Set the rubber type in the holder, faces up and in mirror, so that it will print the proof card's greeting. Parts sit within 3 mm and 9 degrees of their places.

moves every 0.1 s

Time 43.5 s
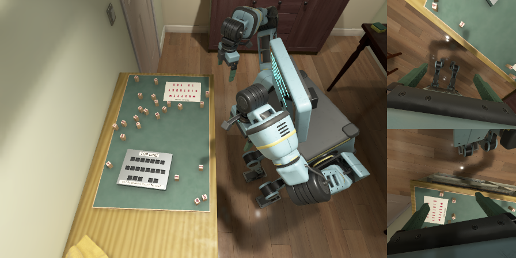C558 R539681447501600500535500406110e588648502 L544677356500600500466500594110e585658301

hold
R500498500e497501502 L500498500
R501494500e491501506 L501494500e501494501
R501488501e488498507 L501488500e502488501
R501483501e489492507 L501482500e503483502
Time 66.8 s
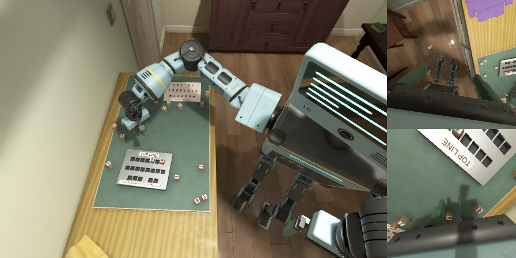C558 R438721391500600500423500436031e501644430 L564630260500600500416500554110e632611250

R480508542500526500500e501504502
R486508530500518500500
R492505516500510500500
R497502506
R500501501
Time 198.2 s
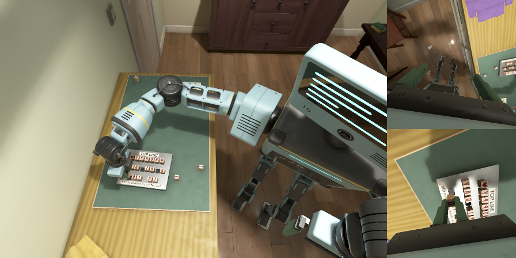C558 R431719336500600500513500599017e479658396 L564630260500600500416500554110e632611250

R500507501
R500512500
R500515500
R499516500
R499515500
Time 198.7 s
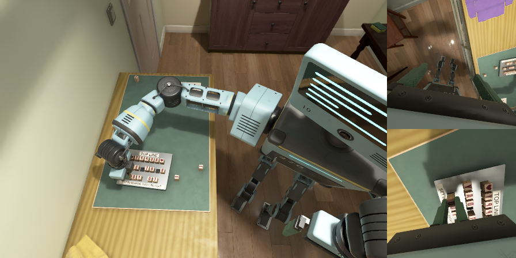C558 R431725336500600500513500599017e479659395 L564630260500600500416500554110e632611250

R500512500
R500509500
R500505500
hold
hold
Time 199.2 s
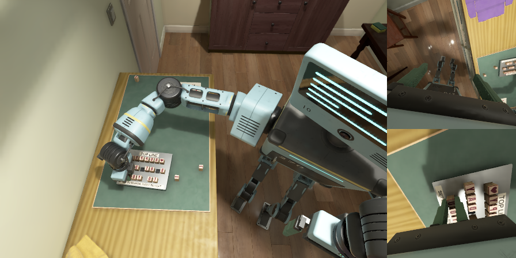C558 R431729336500600500512500599017e479659395 L564630260500600500416500554110e632611250

R499501500500500500514
hold
hold
hold
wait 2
R500484500
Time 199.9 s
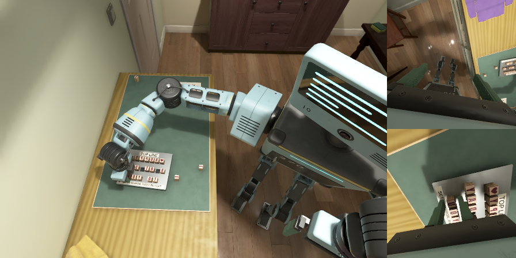C558 R431729336500600500513500599031e479659394 L564630260500600500416500554110e632611250

R500469500
R501470500
R501481501
R500491501
R499497500
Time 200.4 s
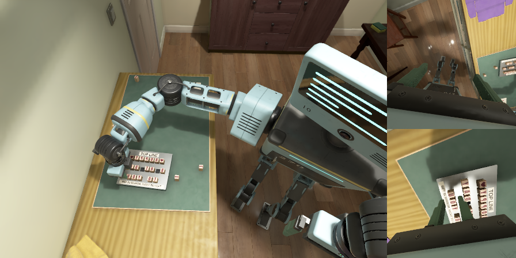C558 R431717336500600500513500599031e479657396 L564630260500600500416500554110e632611250

hold
hold
hold
B500496496
B499489490
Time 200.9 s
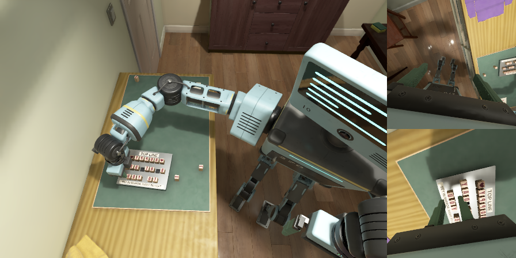C558 R430717338500600500513500599031e479657397 L563630261500600500417500555110e631611251

B498481483
B498475478
B497471474
B497469472
B497468472
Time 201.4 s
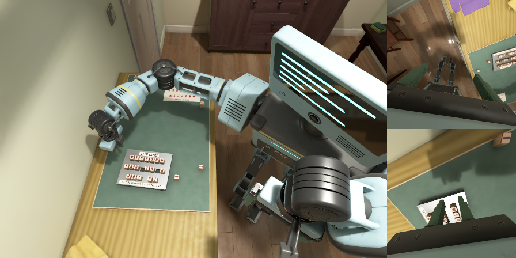C558 R418717365500600500523500597031e473657417 L543630276500600500422500563110e612611259

B497470473
B497474476
B498480481
B499487487
B500494494
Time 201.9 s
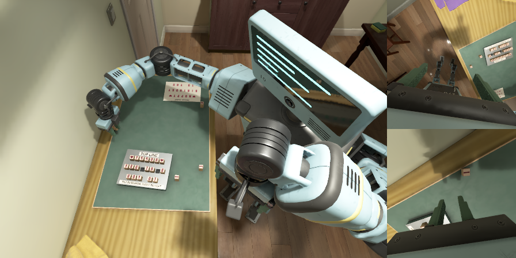C558 R410718388500600500530500596031e468657438 L528630290500600500427500568110e594611268

hold
hold
hold
hold
hold
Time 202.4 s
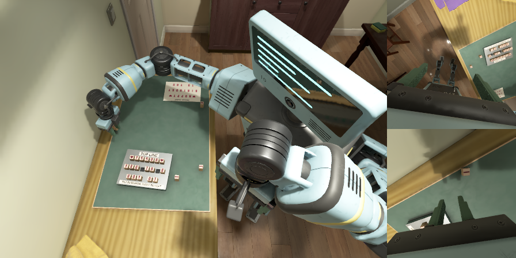C558 R410717387500600500530500596031e468657438 L529630290500600500427500568110e593611268

hold
hold
R502500501500495500500
R504500502500488500500
R507501504500477500500
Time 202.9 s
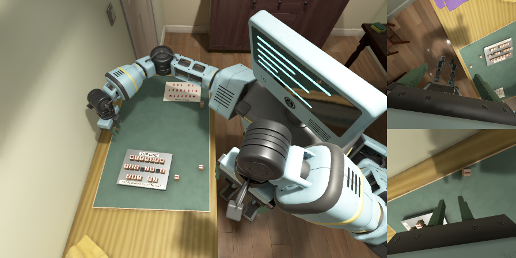C558 R411717388500600500521500598031e469657439 L528630290500600500427500568110e593611268

R510502506500466500500
R511503508500456501500
R510504509500449501500
R507504510500446500500
R503504509500446500500
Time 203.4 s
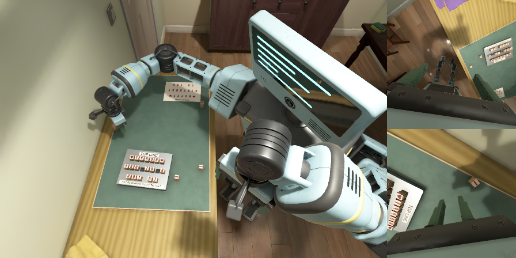C558 R416719392500600500441500581031e472659445 L529630290500600500427500568110e593611268

R500505509500446501500
R497504509500446501500
R493504510501447501500
R490505510501448501500
R487505509500449500500e499502496
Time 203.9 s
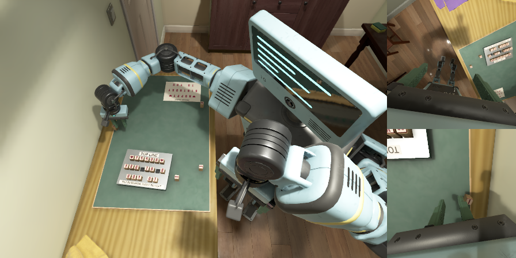C558 R414722397500600500400500493031e473660447 L528630290500600500427500568110e593611268

R485505509500450500500e497501494
R483505509500451501500e496499491
R480504508500452501500e494497488
R482505507501460501500e494499487
R486503505501471501500e496500489
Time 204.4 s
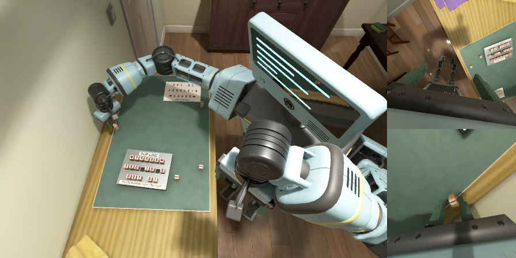C558 R404724402500600500446500416031e470660442 L528630289500600500427500568110e593612268

R491501503500482500500
R496501502500492500500
R499501501500497500500
hold
hold
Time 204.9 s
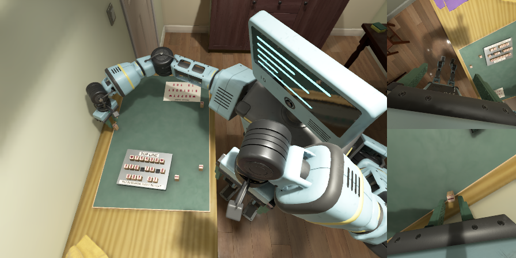C558 R402725403500600500457500410031e469659440 L528630290500600500427500568110e593611268

R500504501500498501500
R500509502500496501500
R500513502500497500500
R499513501
R499510500500499500500
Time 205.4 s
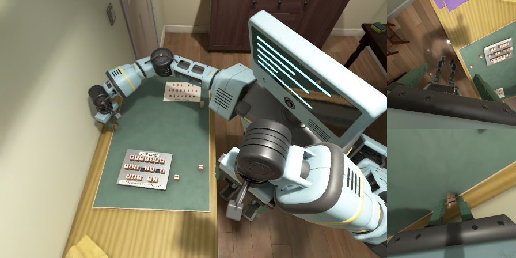C558 R402730404500600500461500408031e469660440 L528630290500600500427500568110e593611268

R500507500
hold
hold
R500500499500500500469
hold
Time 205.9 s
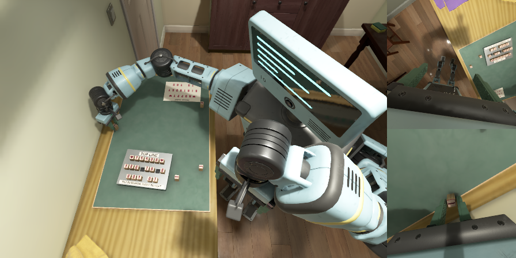C558 R402731404500600500462500408026e469661439 L528630290500600500427500568110e593611268

hold
hold
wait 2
R502494499
R504487496
R512479488500498500500
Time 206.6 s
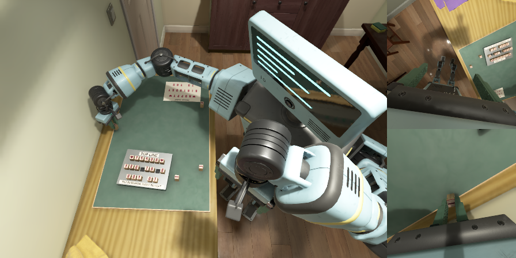C558 R403729403500600500462500408017e469660440 L528630290500600500427500568110e593611268

R522474480500497500500
R533472469500496500500
R541475460500495499500
R545483456501494499500
R547491454500494499500
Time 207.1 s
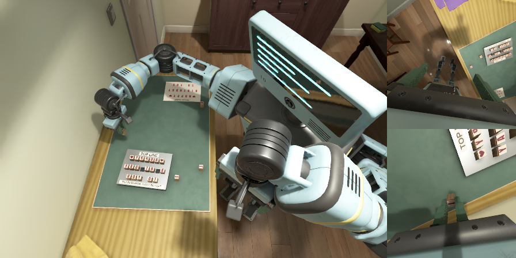C558 R421716385499600500470500405017e471658443 L529630290500600500427500568110e593611268

R547497453500494499500
R547499453500494499500
R548501453500494499500
R547503453499494499500e490490474
R545505456499494500500e490491469
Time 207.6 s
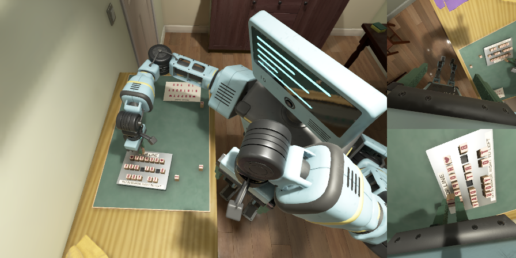C558 R444715361500600500480500402017e466652432 L528630290500600500427500568110e593611268

R541506460500495500500e490493467
R532506469500496499500e493494471
R522507478
R512506488500499500500
R505502495499499500500
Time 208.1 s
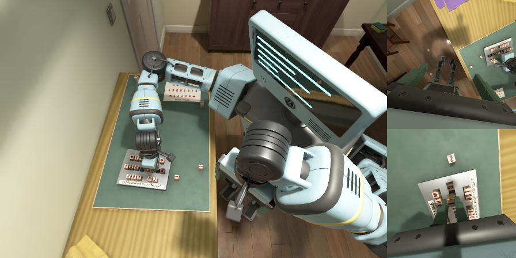C558 R461718344500600500487500401017e463649419 L528630289500600500427500568110e593611268

R501501499
hold
hold
hold
R499503500
R498507500
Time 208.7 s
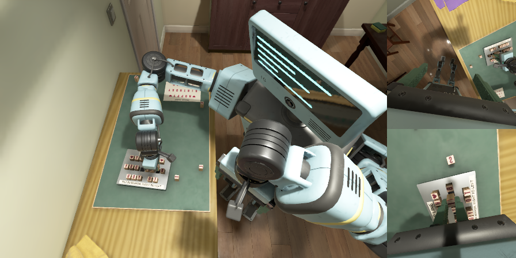C558 R462719343500600500488500401017e463649419 L528630290500600500427500568110e593611268

R499512500
R499515500
R500516500
R500515500
R500512500
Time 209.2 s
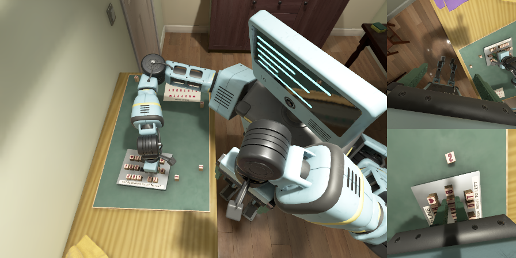C558 R461727343500600500488500401017e462651417 L528630290500600500427500568110e593611268

R500509500
hold
R500501500
hold
hold
R500500500500500500514
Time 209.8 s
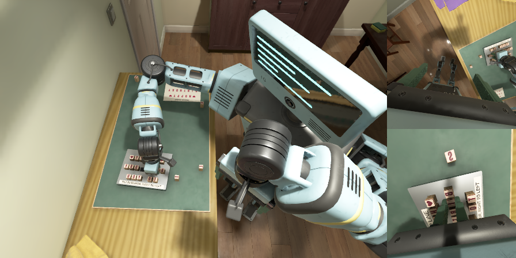C558 R461729343500600500488500401017e462651417 L528630290500600500427500568110e593611268

hold
hold
hold
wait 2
R500495500
R500489500
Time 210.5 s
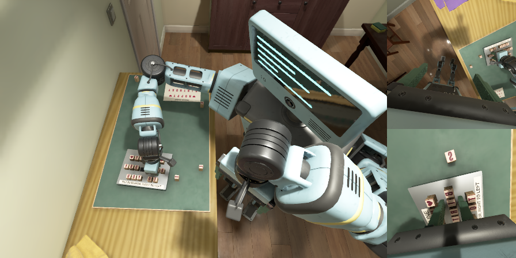C558 R461728343500600500488500401031e462651417 L528630290500600500427500568110e593611268

R500484502500501500500e501498505
R499482506501504500500e502499509
R495485516501511500500
R490489528500519500500
R486495543500528500500
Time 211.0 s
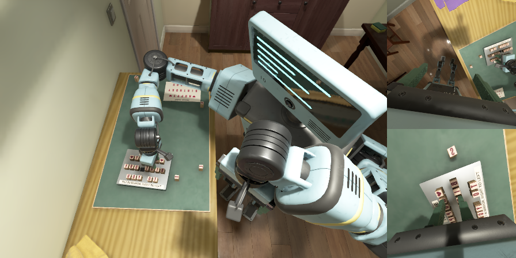C558 R459720350500600500471500404031e464651426 L528630289500600500427500568110e593611268

R483499554500536499500
R482500559500540499500
R481500560500541500500
R481501560500542500500
R481501560500542500500e530527540
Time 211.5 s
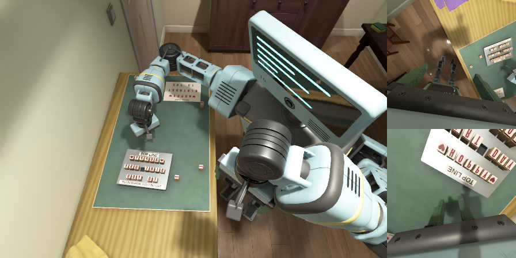C558 R450720382500600499414500450031e478664454 L528630290500600500427500568110e593611268

R480500561501541500500
R480500562501541500500
R480500560500542500500
R480500560500542500500
R480500561501541500500
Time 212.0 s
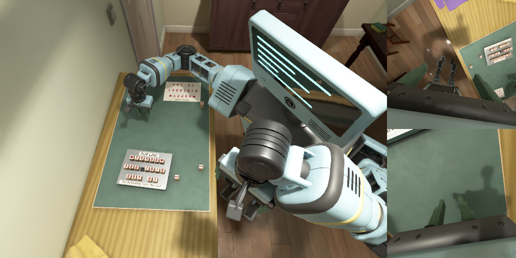C558 R440720415500600499404500527031e494677468 L528630290500600500427500568110e593611268

R480500561501541500500
R479500561500542500500e514506508
R479500561500542500500e508501505
R479499561501541500500
R479499560501541500500
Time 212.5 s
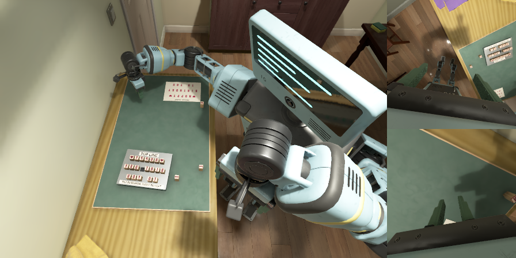C558 R431720446500600499445501584031e501680472 L529630290500600500427500568110e593611268

R479501560500542500500
R479501560500541500500
R480503557501539500500
R481506552501536500500
R484507540501528501500
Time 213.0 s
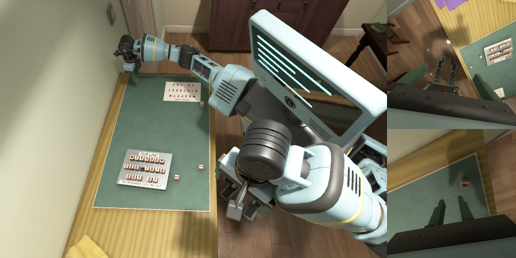C558 R421722478501600499519501598031e495677469 L528630290500600500427500568110e593611268

R489506527501519501500
R493504515501510501500
R496501506
R498500502501501500500
hold
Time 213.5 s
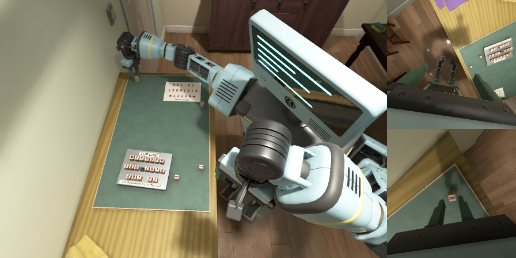C558 R418724489500600499544500590031e491674466 L528630290500600500427500568110e593611268

hold
hold
hold
R500504500
R500508501
R500511501
